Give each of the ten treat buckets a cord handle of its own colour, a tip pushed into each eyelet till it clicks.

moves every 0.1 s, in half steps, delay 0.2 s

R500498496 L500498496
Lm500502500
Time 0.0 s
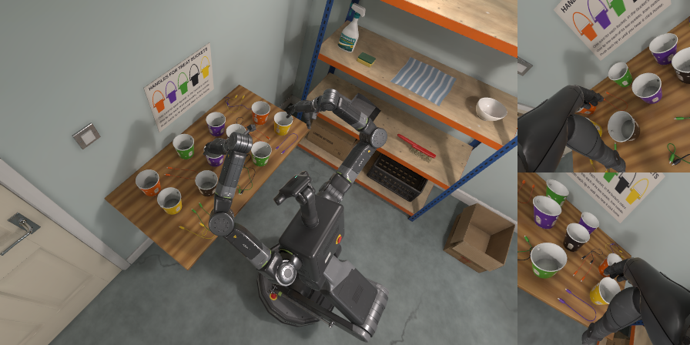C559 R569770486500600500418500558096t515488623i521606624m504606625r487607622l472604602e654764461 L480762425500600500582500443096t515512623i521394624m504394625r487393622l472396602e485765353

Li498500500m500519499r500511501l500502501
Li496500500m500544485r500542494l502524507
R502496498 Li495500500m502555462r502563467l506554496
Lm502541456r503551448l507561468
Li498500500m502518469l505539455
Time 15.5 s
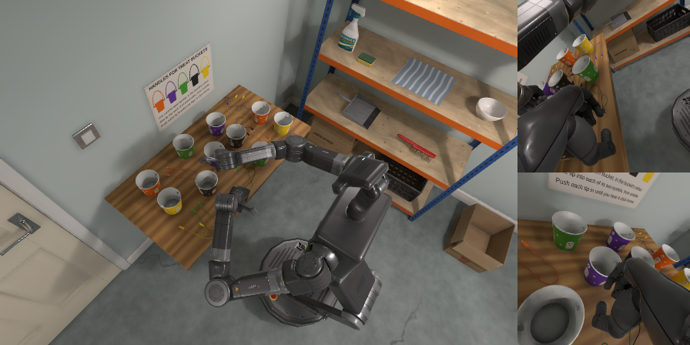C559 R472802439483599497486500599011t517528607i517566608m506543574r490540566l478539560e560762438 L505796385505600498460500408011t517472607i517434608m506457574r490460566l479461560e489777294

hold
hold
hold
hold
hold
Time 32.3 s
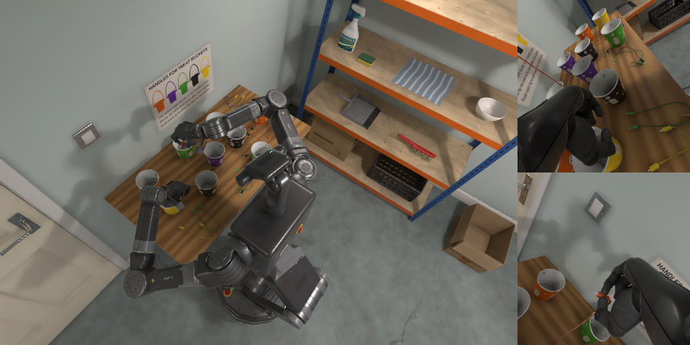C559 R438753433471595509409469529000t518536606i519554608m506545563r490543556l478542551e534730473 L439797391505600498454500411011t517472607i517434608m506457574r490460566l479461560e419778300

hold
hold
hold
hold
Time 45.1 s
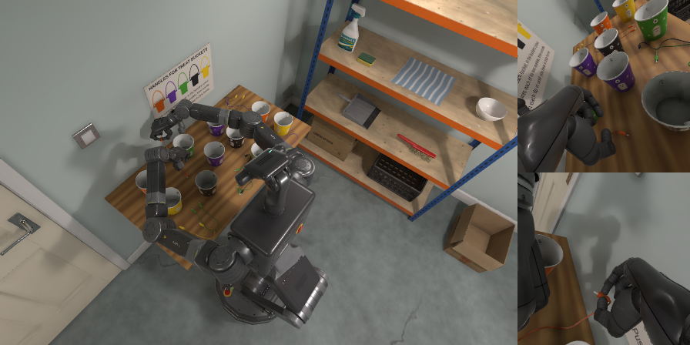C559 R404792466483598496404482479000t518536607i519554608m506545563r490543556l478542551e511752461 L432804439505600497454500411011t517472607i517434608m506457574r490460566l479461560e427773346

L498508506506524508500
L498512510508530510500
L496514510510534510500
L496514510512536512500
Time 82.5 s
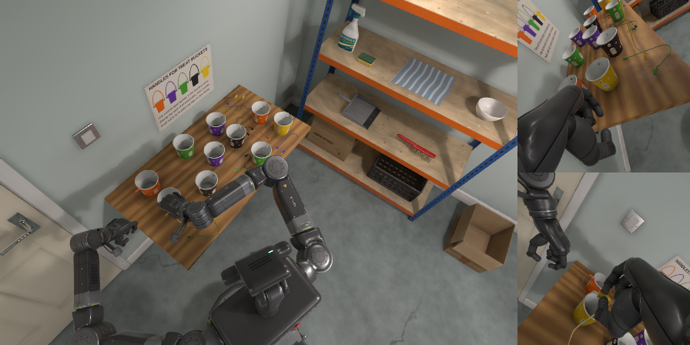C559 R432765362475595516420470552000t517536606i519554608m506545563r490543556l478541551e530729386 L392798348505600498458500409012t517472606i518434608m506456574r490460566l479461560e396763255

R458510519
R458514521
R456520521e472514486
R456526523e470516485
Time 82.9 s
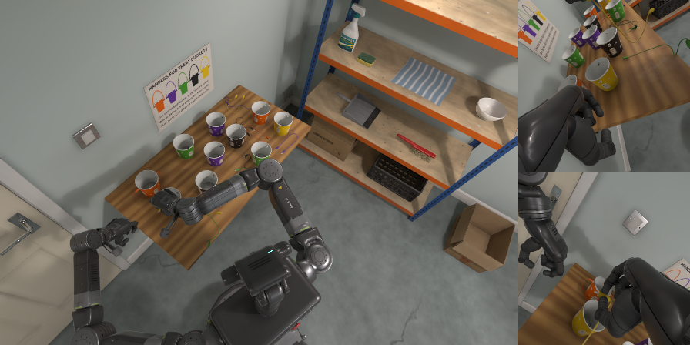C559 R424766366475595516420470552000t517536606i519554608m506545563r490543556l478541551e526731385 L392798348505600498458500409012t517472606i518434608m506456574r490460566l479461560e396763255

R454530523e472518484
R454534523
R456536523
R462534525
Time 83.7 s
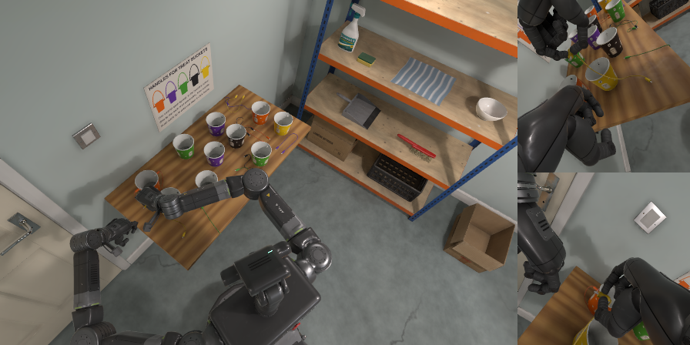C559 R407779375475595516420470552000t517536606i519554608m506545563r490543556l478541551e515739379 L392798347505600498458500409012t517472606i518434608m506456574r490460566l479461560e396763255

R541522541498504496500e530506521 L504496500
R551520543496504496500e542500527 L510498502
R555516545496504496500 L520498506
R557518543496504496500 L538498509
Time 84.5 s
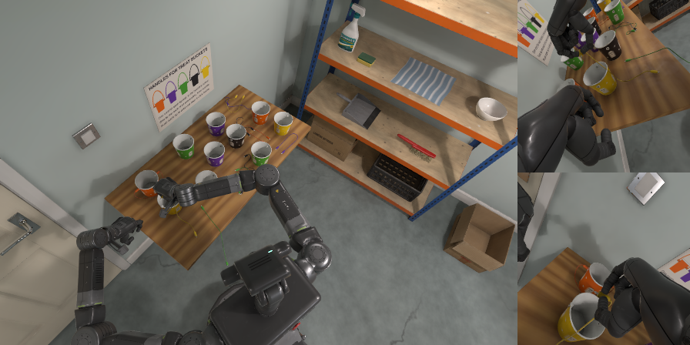C559 R422789392481597513421477557000t518536606i519554608m506545563r490543556l478541551e530743388 L400798350505600498458500409012t517472606i518434608m506456574r490460566l479461560e397764256

R551516539e540500515 L609510532
R545514533498502496500 L609514532
R538510527498502496500 L605516530
R526508520 L588516527e513510540
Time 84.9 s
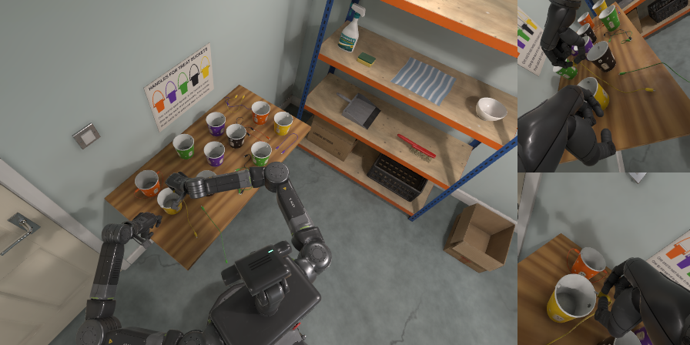C559 R431793400484598512422480559000t518536606i519554608m506545563r490543556l478541551e537744391 L417799356505600498458500409012t517472606i518434608m506456574r490460566l479461560e398766260

R516504512498502498500 L572516521
R508502506 L552510515
R504498502 L534506509
L518502504
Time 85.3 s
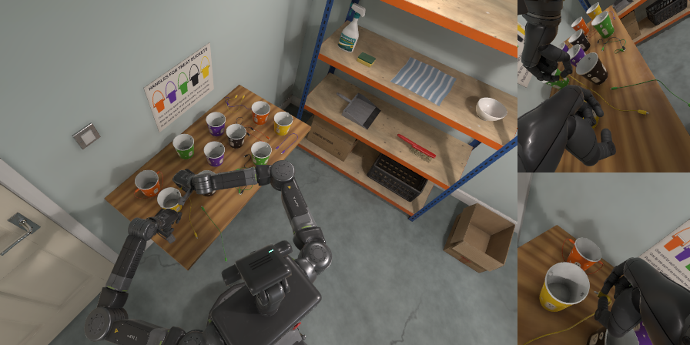C559 R437795404486598510422482560000t518536606i519554608m506545563r490543556l478541551e542744392 L435803361505600498458500409012t517472606i518434608m506456574r490460566l479461560e400769268

hold
Rt502512495i503485489
L502498498
hold
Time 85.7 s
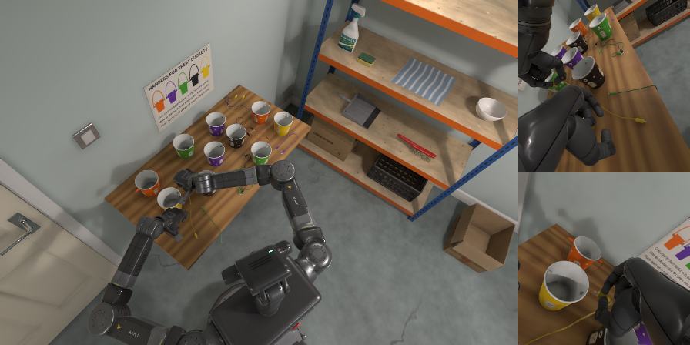C559 R437795404486599510422483561000t518536606i519554608m506545563r490543556l478541551e542744392 L439804363505600498458500409012t517472606i518434608m506456574r490460566l479461560e402770270

hold
hold
L500498498
hold
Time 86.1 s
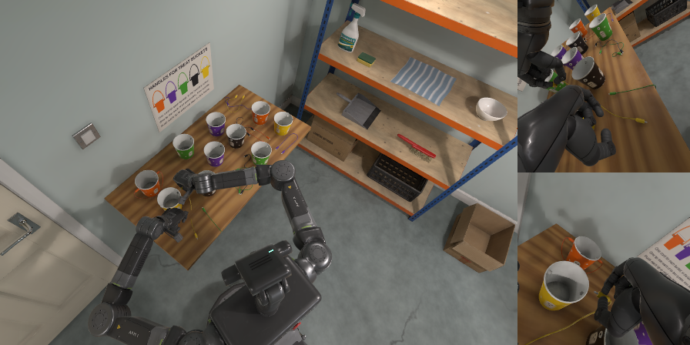C559 R437795404486599510422483561000t518536606i519554608m506545563r490543556l478541551e542744392 L439804363505600498458500409012t517472606i518434608m506456574r490460566l479461560e402770270

hold
hold
R502498498
hold
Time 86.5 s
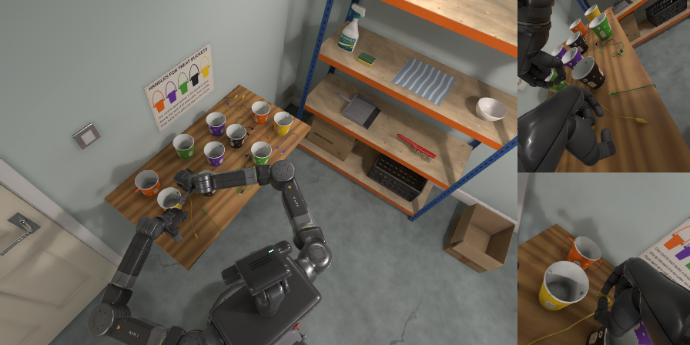C559 R437795404486599510422483561000t518536606i519554608m506545563r490543556l478541551e542744392 L439804363505600498458500409012t517472606i518434608m506456574r490460566l479461560e401770270

hold
hold
hold
hold
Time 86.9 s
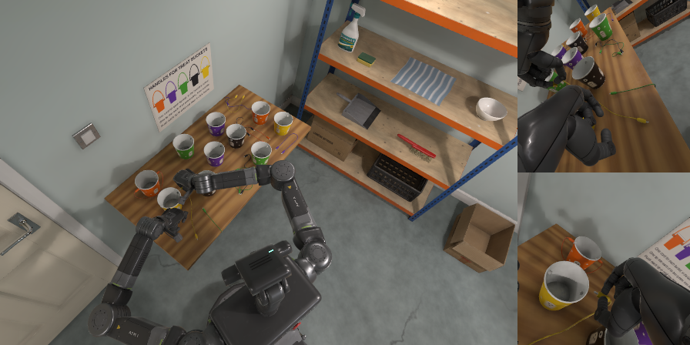C559 R437795404486599510422483561000t518536606i519554608m506545563r490543556l478541551e542744392 L439804363505600498458500409012t517472606i518434608m506456574r490460566l479461560e401770270

hold
hold
hold
hold
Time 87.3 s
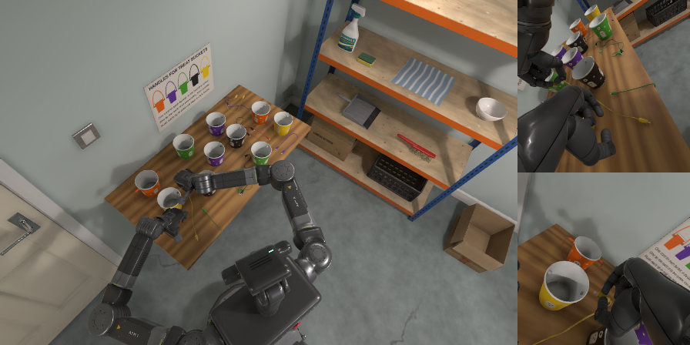C559 R437795404486599510422483561000t518536606i519554608m506545563r490543556l478541551e542744392 L439804363505600498458500409012t517472606i518434608m506456574r490460566l479461560e401770270

hold
hold
hold
hold
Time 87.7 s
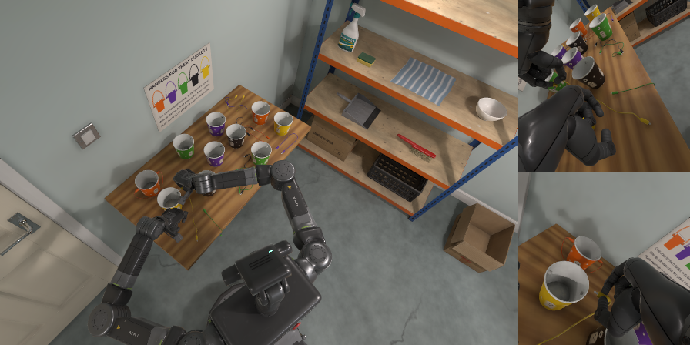C559 R437795404486599510422483561000t518536606i519554608m506545563r490543556l478541551e542744392 L439804363505600498458500409012t517472606i518434608m506456574r490460566l479461560e401770270

hold
hold
hold
hold
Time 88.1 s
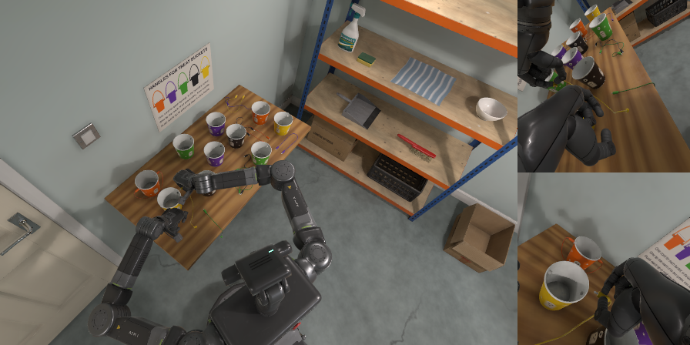C559 R437795404486599510422483561000t518536606i519554608m506545563r490543556l478541551e542744392 L439804363505600498458500409012t517472606i518434608m506456574r490460566l479461560e401770270

hold
hold
hold
hold
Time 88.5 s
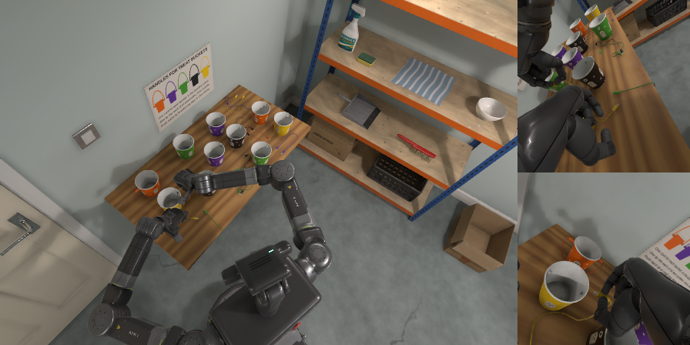C559 R437795404486599510422483561000t518536606i519554608m506545563r490543556l478541551e542744392 L439804363505600498458500409012t517472606i518434608m506456574r490460566l479461560e401770270

hold
hold
hold
hold
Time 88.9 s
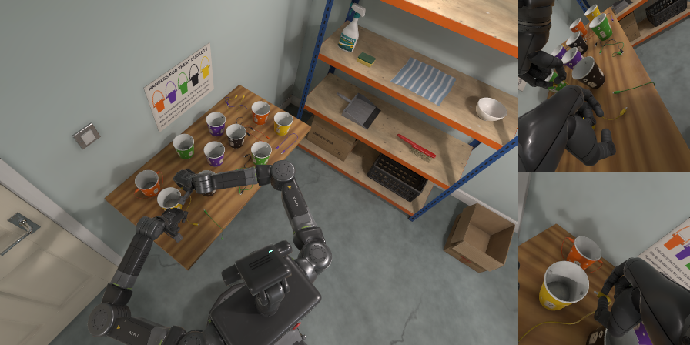C559 R437795404486599510422483561000t518536606i519554608m506545563r490543556l478541551e542744392 L439804363505600498458500409012t517472606i518434608m506456574r490460566l479461560e401770270

hold
hold
hold
hold
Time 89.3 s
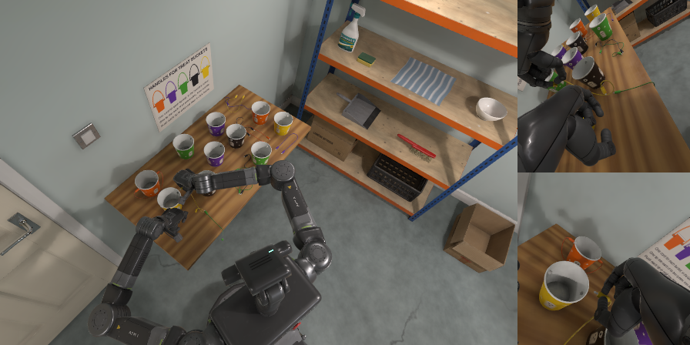C559 R437795404486599510422483561000t518536606i519554608m506545563r490543556l478541551e542744392 L439804363505600498458500409012t517472606i518434608m506456574r490460566l479461560e401770270

hold
hold
hold
hold
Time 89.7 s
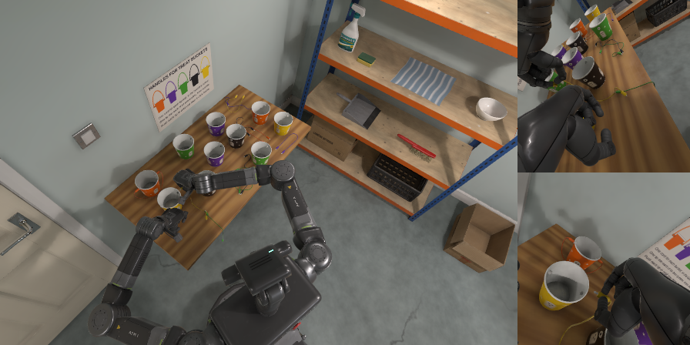C559 R437795404486599510422483561000t518536606i519554608m506545563r490543556l478541551e542744392 L439804363505600498458500409012t517472606i518434608m506456574r490460566l479461560e401770270

hold
hold
hold
hold
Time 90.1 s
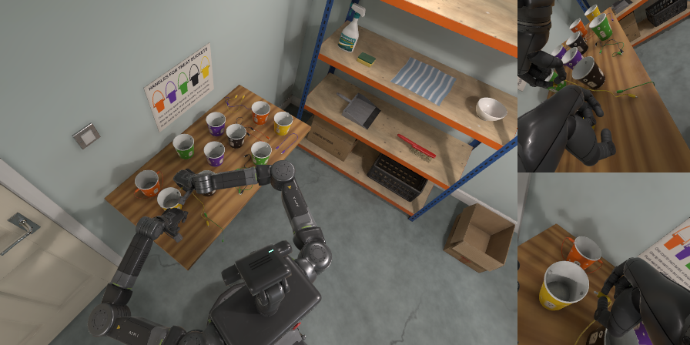C559 R437795404486599510422483561000t518536606i519554608m506545563r490543556l478541551e542744392 L439804363505600498458500409012t517472606i518434608m506456574r490460566l479461560e401770270

hold
hold
hold
hold
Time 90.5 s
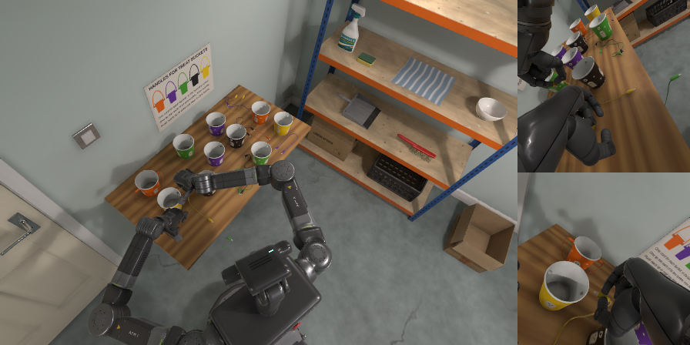C559 R437795404486599510422483561000t518536606i519554608m506545563r490543556l478541551e542744392 L439804363505600498458500409012t517472606i518434608m506456574r490460566l479461560e401770270

hold
hold
hold
hold
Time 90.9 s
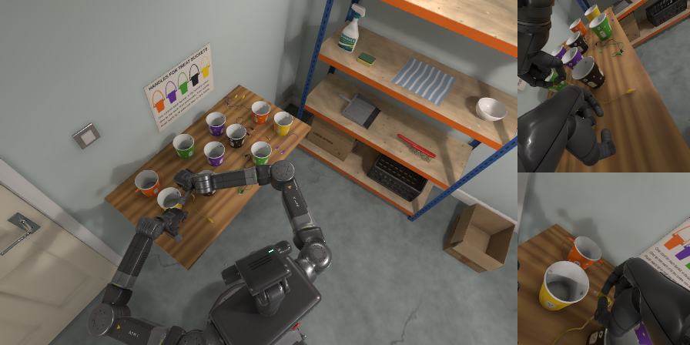C559 R437795404486599510422483561000t518536606i519554608m506545563r490543556l478541551e542744392 L439804363505600498458500409012t517472606i518434608m506456574r490460566l479461560e401770270

hold
hold
hold
hold
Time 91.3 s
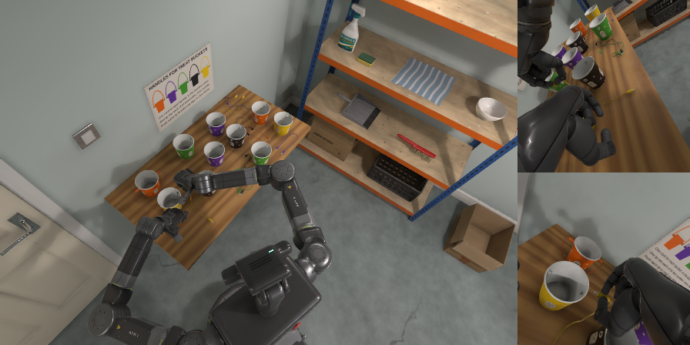C559 R437795404486599510422483561000t518536606i519554608m506545563r490543556l478541551e542744392 L439804363505600498458500409012t517472606i518434608m506456574r490460566l479461560e401770270

hold
hold
hold
hold
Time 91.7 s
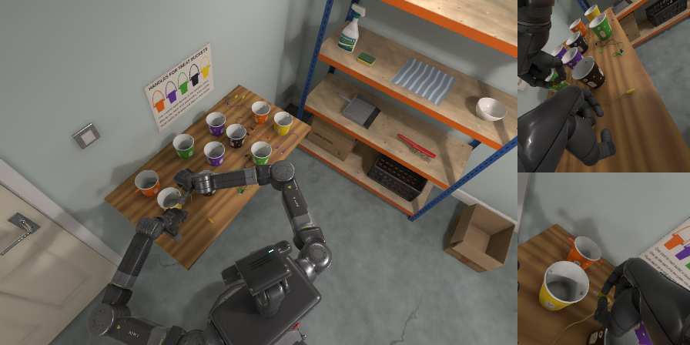C559 R437795404486599510422483561000t518536606i519554608m506545563r490543556l478541551e542744392 L439804363505600498458500409012t517472606i518434608m506456574r490460566l479461560e401770270

hold
hold
hold
hold
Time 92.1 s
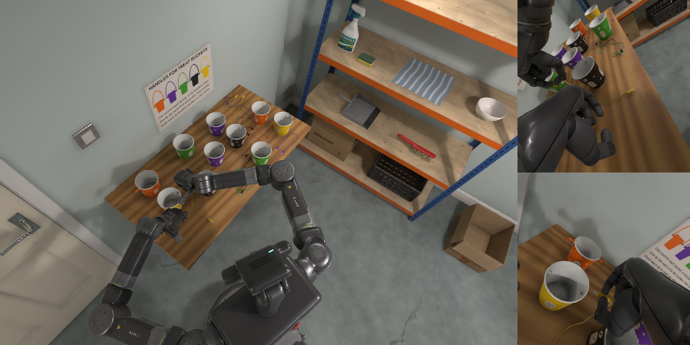C559 R437795404486599510422483561000t518536606i519554608m506545563r490543556l478541551e542744392 L439804363505600498458500409012t517472606i518434608m506456574r490460566l479461560e401770270

hold
hold
hold
hold
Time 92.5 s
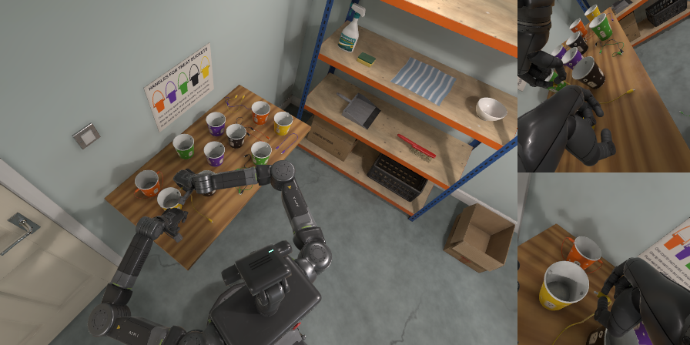C559 R437795404486599510422483561000t518536606i519554608m506545563r490543556l478541551e542744392 L439804363505600498458500409012t517472606i518434608m506456574r490460566l479461560e401770270

hold
hold
hold
hold
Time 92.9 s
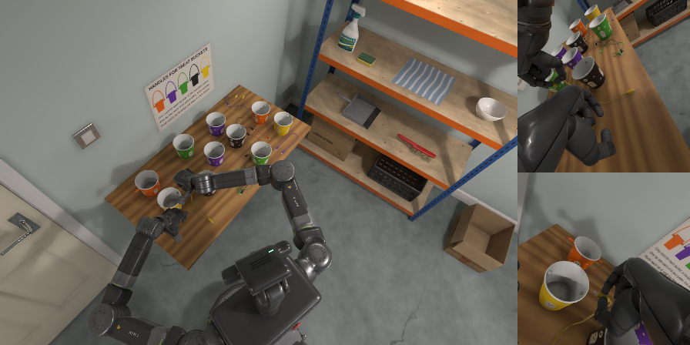C559 R437795404486599510422483561000t518536606i519554608m506545563r490543556l478541551e542744392 L439804363505600498458500409012t517472606i518434608m506456574r490460566l479461560e401770270

hold
hold
hold
hold
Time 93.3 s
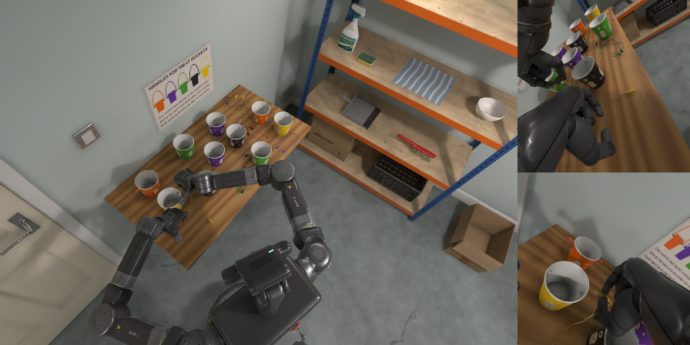C559 R437795404486599510422483561000t518536606i519554608m506545563r490543556l478541551e542744392 L439804363505600498458500409012t517472606i518434608m506456574r490460566l479461560e401770270

hold
hold
hold
hold
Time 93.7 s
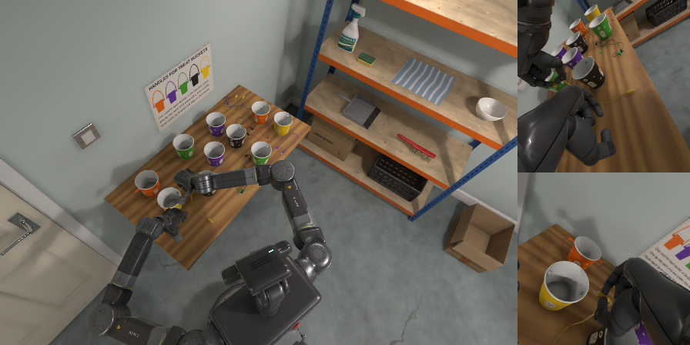C559 R437795404486599510422483561000t518536606i519554608m506545563r490543556l478541551e542744392 L439804363505600498458500409012t517472606i518434608m506456574r490460566l479461560e401770270

hold
hold
hold
hold
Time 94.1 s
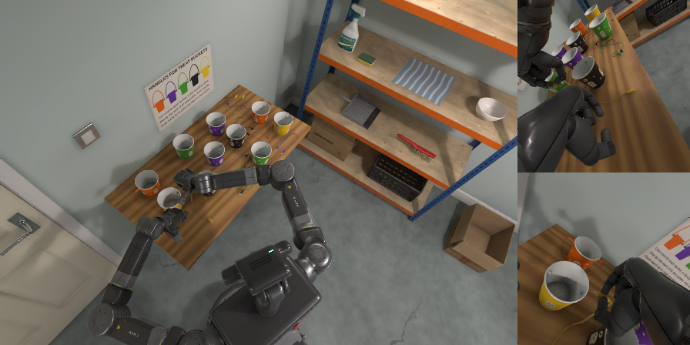C559 R437795404486599510422483561000t518536606i519554608m506545563r490543556l478541551e542744392 L439804363505600498458500409012t517472606i518434608m506456574r490460566l479461560e401770270

hold
hold
hold
hold
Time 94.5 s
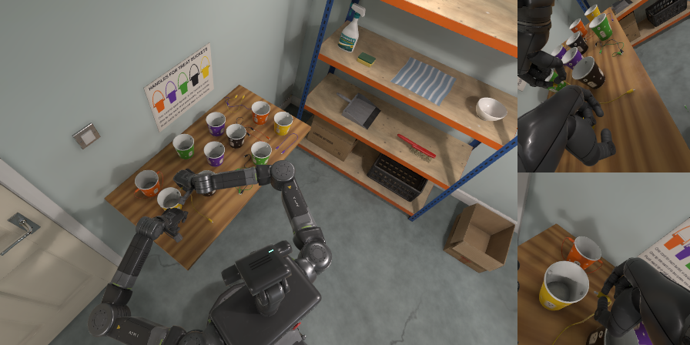C559 R437795404486599510422483561000t518536606i519554608m506545563r490543556l478541551e542744392 L439804363505600498458500409012t517472606i518434608m506456574r490460566l479461560e401770270

hold
hold
hold
hold
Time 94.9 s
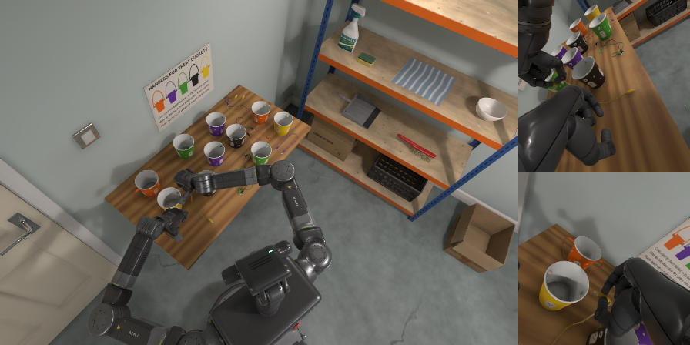C559 R437795404486599510422483561000t518536606i519554608m506545563r490543556l478541551e542744392 L439804363505600498458500409012t517472606i518434608m506456574r490460566l479461560e401770270

hold
hold
hold
hold
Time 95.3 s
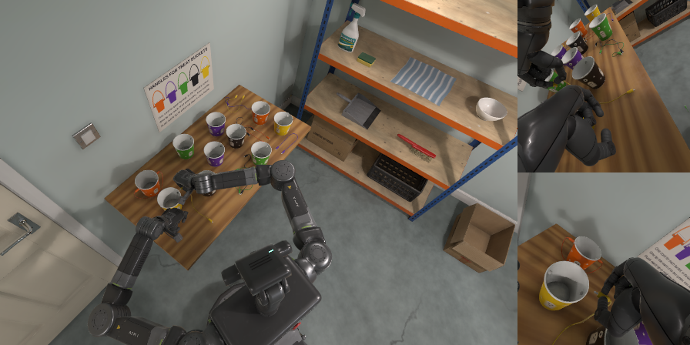C559 R437795404486599510422483561000t518536606i519554608m506545563r490543556l478541551e542744392 L439804363505600498458500409012t517472606i518434608m506456574r490460566l479461560e401770270

hold
hold
hold
hold
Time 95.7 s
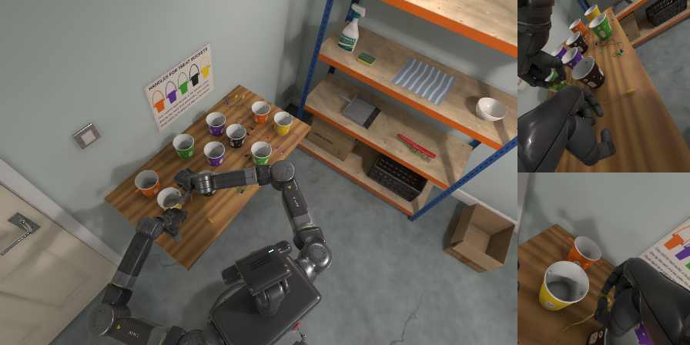C559 R437795404486599510422483561000t518536606i519554608m506545563r490543556l478541551e542744392 L439804363505600498458500409012t517472606i518434608m506456574r490460566l479461560e401770270

hold
hold
hold
hold
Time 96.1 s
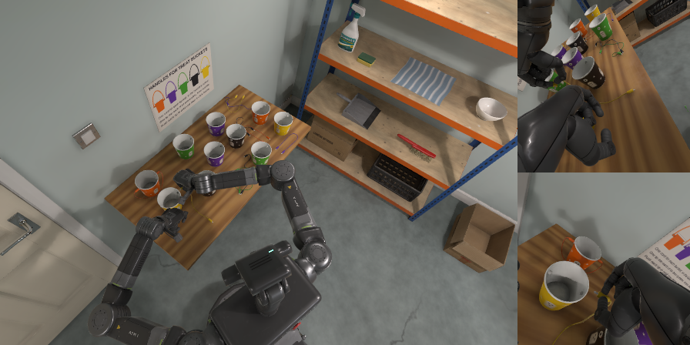C559 R437795404486599510422483561000t518536606i519554608m506545563r490543556l478541551e542744392 L439804363505600498458500409012t517472606i518434608m506456574r490460566l479461560e401770270

hold
hold
R502498500500496500500
R504498502500490500500
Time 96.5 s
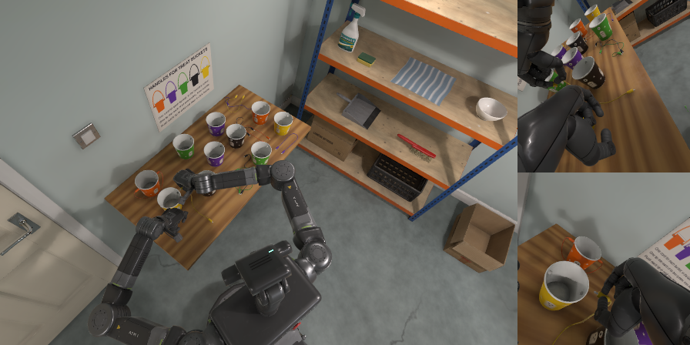C559 R437795404486599510422483561000t518536606i519554608m506545563r490543556l478541551e542744392 L439804363505600498458500409012t517472606i518434608m506456574r490460566l479461560e401770270

R508498506500484502500
R510500508500476502500 L504498500
R514502510500470500500 L510496506
R514500514500466500500 L522492514500504500500
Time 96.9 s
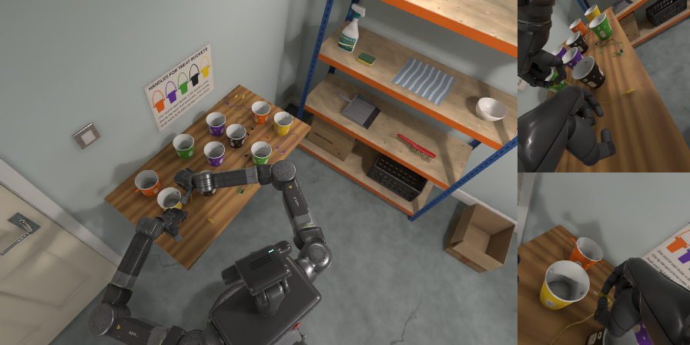C559 R437795405486599510419483556000t518536606i519554608m506545563r490543556l478541551e543744393 L439804363505600498458500409012t517472606i518434608m506456574r490460566l479461560e401770270

R514500516500464500500 L538488527500508500500
R514500516500462500500 L557486541500512502500
R514500514500462502500e512504504 L575488557500514502500
R514500514500462502500 L585494565500516500500
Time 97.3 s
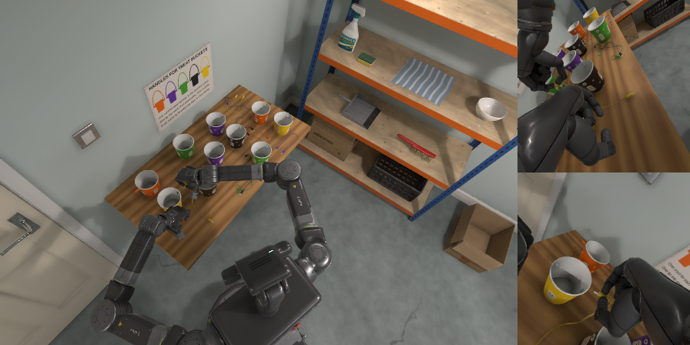C559 R440796407484599506409483537000t518536606i519554608m506545563r490543556l478541551e548745394 L443803365505600498455500411012t517472606i518434608m506456574r490460566l479461560e403770274

R514500514500466502500 L583502563500516500500
R510498510500470502500 L573508553500516500500
R508500506500478500500 L553510537502512500500
R504500502502486500500 L534506523502506500500
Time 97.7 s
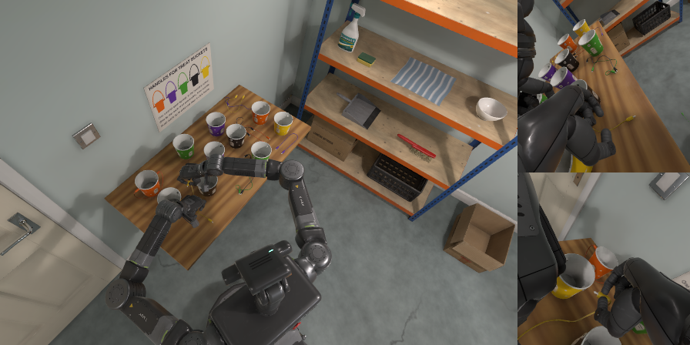C559 R442796411482598501402482511000t518536606i519554608m506545563r490543556l478541551e551748394 L460803379504600496445499416012t517472606i518434608m506456574r490460566l479461560e413770293

L516502510e510494514
R500496496500498500500
hold
hold
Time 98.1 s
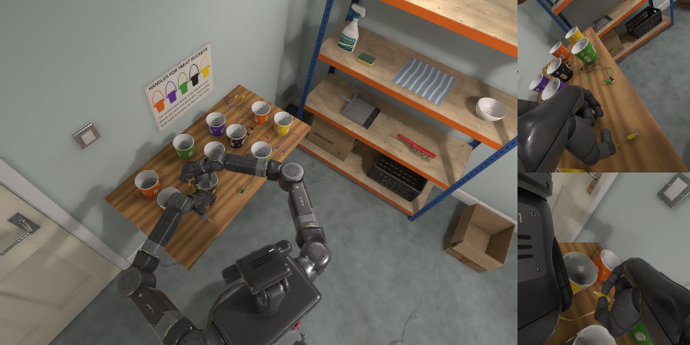C559 R443797412482598500402482502000t518536606i519554608m506545563r490543556l478541551e551750394 L466804384504600496441499419012t517472606i518434608m506456574r490460566l479461560e417770297

hold
hold
R500498498
L500498496
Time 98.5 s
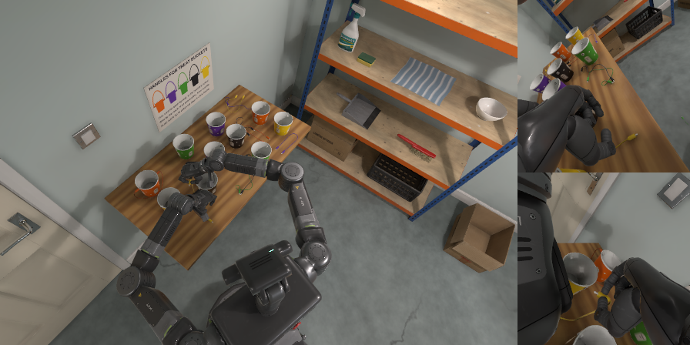C559 R443797411482598500402482502000t518536606i519554608m506545563r490543556l478541551e551750394 L466804384504600497442500419012t517472606i518434608m506456574r490460566l479461560e416769297

hold
hold
hold
L498518496
